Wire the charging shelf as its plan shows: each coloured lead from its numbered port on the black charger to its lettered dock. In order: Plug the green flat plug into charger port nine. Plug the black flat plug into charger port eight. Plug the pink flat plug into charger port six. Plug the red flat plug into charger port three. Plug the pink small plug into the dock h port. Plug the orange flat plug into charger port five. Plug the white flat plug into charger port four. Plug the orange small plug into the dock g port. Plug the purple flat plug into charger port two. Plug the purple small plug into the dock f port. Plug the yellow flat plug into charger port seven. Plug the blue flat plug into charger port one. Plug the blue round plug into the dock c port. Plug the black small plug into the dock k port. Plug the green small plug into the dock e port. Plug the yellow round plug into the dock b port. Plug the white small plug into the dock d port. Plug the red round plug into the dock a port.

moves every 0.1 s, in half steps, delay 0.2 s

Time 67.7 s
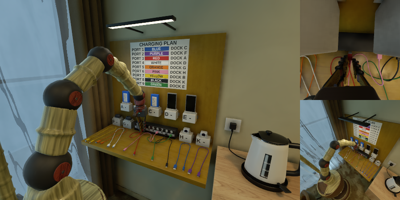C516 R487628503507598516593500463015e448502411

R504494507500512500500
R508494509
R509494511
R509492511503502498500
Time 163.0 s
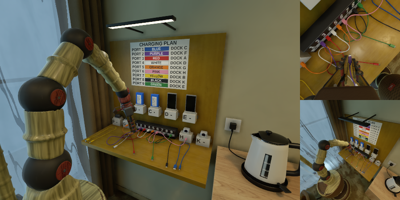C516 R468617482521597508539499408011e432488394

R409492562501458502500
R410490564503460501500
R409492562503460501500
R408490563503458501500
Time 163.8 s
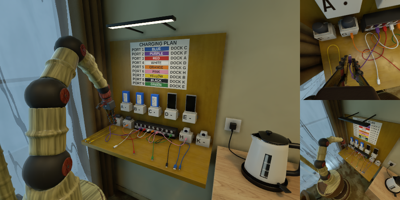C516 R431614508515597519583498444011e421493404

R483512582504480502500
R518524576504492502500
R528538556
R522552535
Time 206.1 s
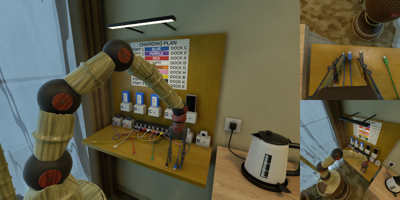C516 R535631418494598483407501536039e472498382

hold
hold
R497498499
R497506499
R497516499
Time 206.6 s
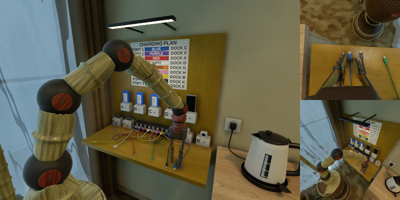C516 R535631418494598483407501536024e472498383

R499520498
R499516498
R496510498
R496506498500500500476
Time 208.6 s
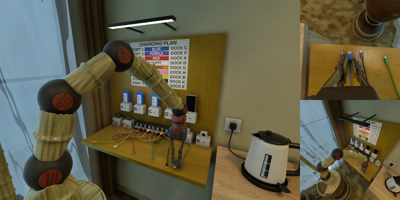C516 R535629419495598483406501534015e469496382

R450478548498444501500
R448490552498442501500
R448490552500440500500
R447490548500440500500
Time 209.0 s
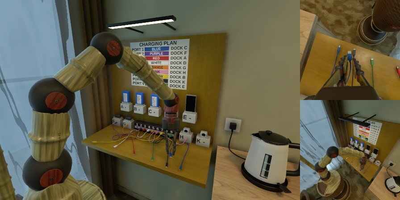C516 R526621428501598481400501498015e461492384

R447490548500440500500
R447490550501440502500
R448492552501442502500
R449492551500442500500
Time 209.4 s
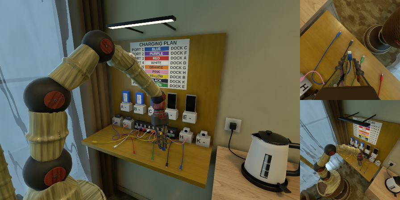C516 R515620439510598483411501454015e453490385

R448490549500440500500
R447490550501440502500
R448490549501440502500
R449490551501440502500
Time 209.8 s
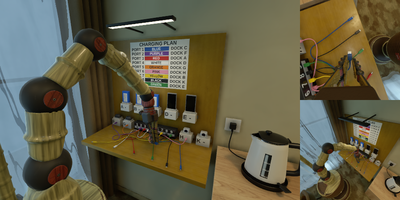C516 R505619449515598488436500424015e448489386

R448490549500440500500
R448490549500440500500
R448490549501440502500
R449490551501442502500
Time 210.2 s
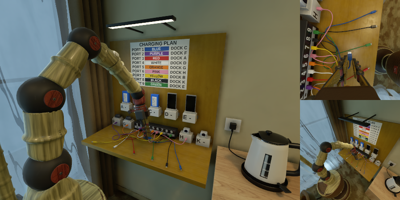C516 R494617460519598495476500403015e442488387

R451492550501442502500
R450492548498440501500
R448492549500440500500
R448490549501440502500
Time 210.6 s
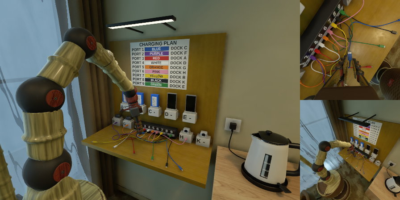C516 R483616472519598503520499402015e438488389

R448490549501440502500
R451490550501440502500
R452492552501442502500
R463496561501446502500
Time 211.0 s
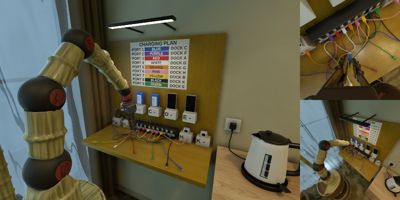C516 R471615483516598511561499421015e435488392

R479502572500454500500
R507514574500472500500
R525526569
R527542547
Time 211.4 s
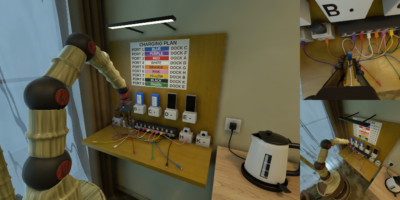C516 R463614497510598515587499451015e435491400

R520550528
R510546512
R505534504
R502518499
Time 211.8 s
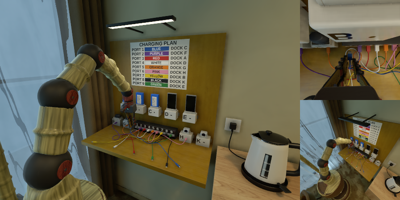C516 R468625509509598515590499455015e439501413

hold
R502498496
hold
hold
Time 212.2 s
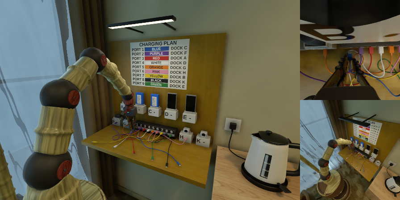C516 R468629509509598516589499455015e439502414

hold
hold
hold
hold
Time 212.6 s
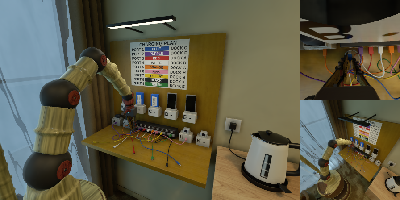C516 R469629509509598516589499455015e439502414

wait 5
R507494500501498502500
R511492502
R510492501
R506494498500498500500
R502496499
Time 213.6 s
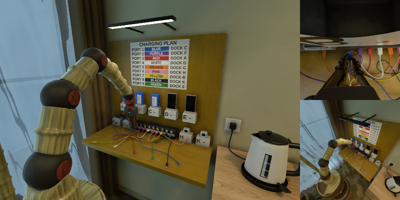C516 R470628510508598516590500456015e440502414

hold
hold
hold
hold
hold
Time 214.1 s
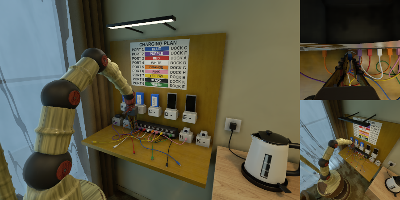C516 R470628510508598516590500457015e440502414

hold
R503498501
R505498504
R506498506500502500500
R505496504
R505494504
R504494507
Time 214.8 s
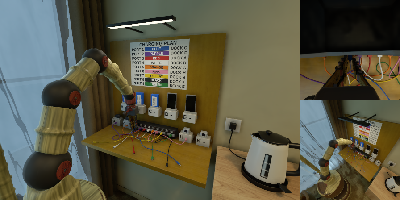C516 R471629511508598516590500456015e441503415

R503494505502500499500
hold
hold
R503496501
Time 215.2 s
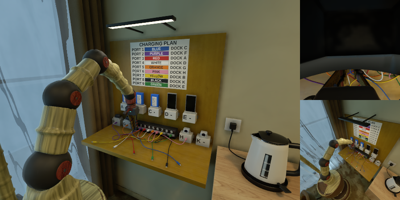C516 R471628512508599515590499456015e441504416

R502498499503502501500
R504498500505502504500
R504498500504502507500
R503498501500500496500
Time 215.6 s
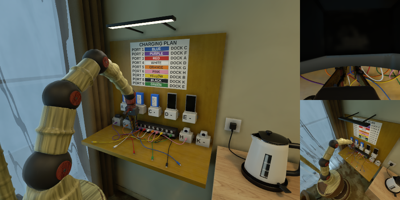C516 R471629512507598517589501455015e441504415

R502496503494500483500
R500494504
R502494503501500502500
R507494503507500512500
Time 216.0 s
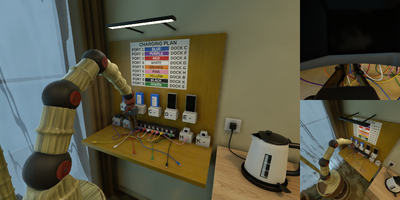C516 R471629512513598514589494455015e440504416

R508494502510500515500
R507496503505502504500
R504496502500502493500
R503496505499502491500
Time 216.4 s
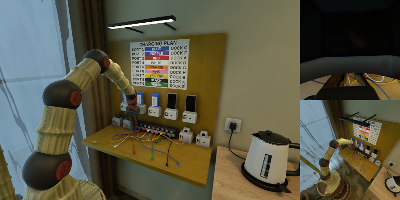C516 R472628512504598517590504456015e442504416

R505496504501500497500
hold
hold
hold
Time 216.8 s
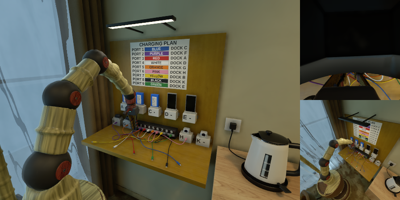C516 R471628512508599515589499455015e441504416

R505494504
R503494505
R504494507
R506494510
R509492514
R510492515
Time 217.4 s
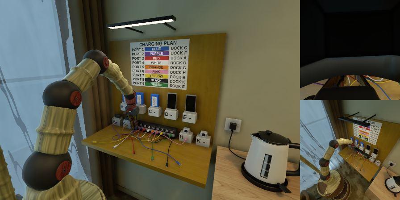C516 R471628512508599515589499455015e441504417

R509490514
hold
R506492510
R505494508
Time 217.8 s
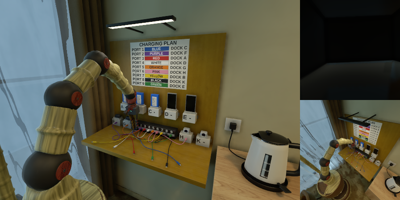C516 R472628514508599514589499455015e442505418

R503494501
R500494496
R498494494
hold
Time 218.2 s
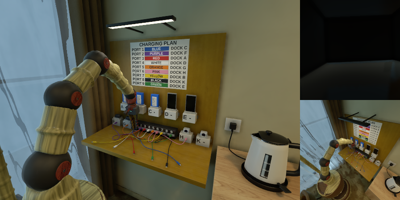C516 R472628514508598515589499455015e441505417

hold
R502494499
R504494502500500500510
R504494502502500499509
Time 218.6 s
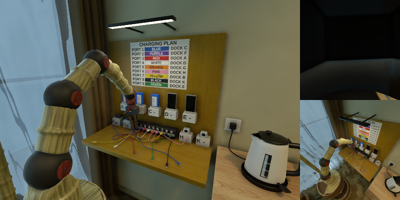C516 R472628513509598516589499455015e441504416

hold
hold
hold
hold
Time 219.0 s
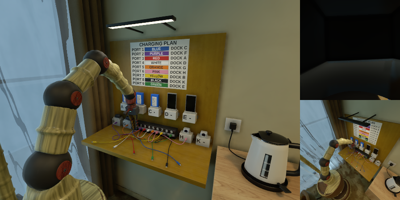C516 R472628514509598516589499455017e441505417

hold
R500496496
R498492494
R496466490
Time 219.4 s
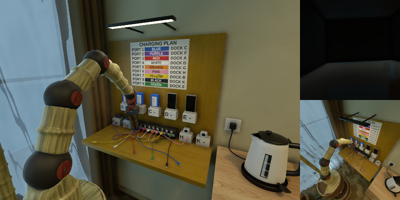C516 R472628514509598516589499455024e441504417

R494440483
R483432461
R473444434498502501500
R478462412498512501500
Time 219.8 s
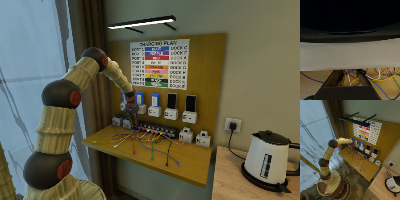C516 R471622512509598517589499455024e440501413

R496476403498524501504
R529490404498540504500
R559500413496556505507
R576506421495562503500
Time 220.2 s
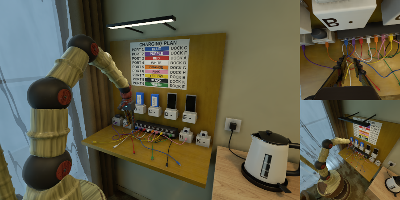C516 R468613493511598515583499444024e436489395

R578506422497564502510
R577506420497564502500
R577504420498564504505
R578506422498564504500
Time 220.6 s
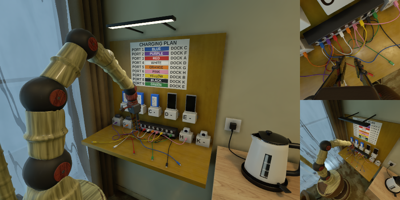C516 R481614478513599509555500416032e439488391

R578506422498564501503
R577506423498562501500
R577506423499562503503
R577506420499564503500
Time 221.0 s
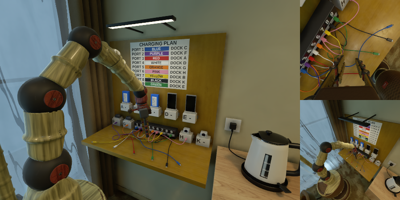C516 R498616462513599502511500401040e444488386

R577506420499564503503
R577506423499564503500
R577506423501564502500
R575506424500562500500
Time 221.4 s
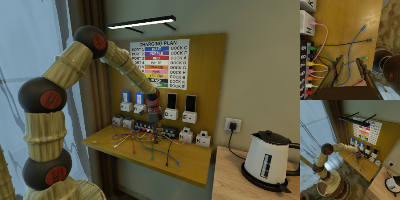C516 R514617445510599497465500406046e451488382

R572508426500560500504
R561520440500552500500
R550532456500540500500
R532536480500524500500
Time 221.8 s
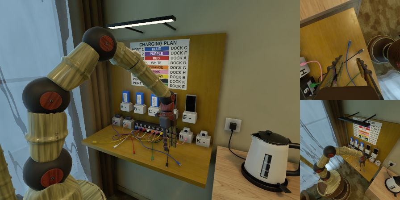C516 R530619430506600494426500432049e460490379

R514532496
R503518501
R498506501
hold
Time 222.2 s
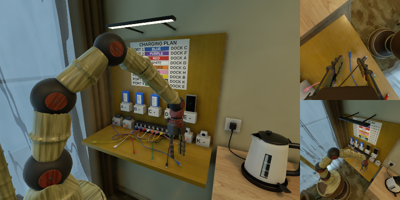C516 R537626424503600493414499448050e467494380

hold
hold
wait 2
R496496500
hold
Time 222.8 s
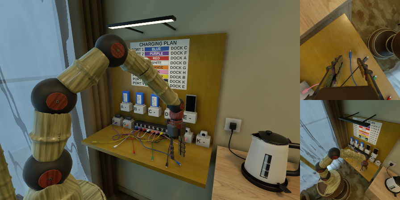C516 R538628425504600493415500448050e467495380

hold
hold
R498520497500506500470
R498542494500510500500
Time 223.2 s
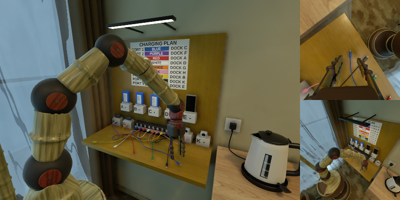C516 R537628425504600493415500448050e467495380

R498544494
R498530497
R496512498501500497500
hold
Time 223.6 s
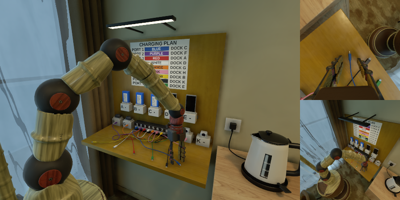C516 R538636424504600493412500452049e471498382

R496508498498500501490
R497508499498500501490
R492508495498500501470
hold
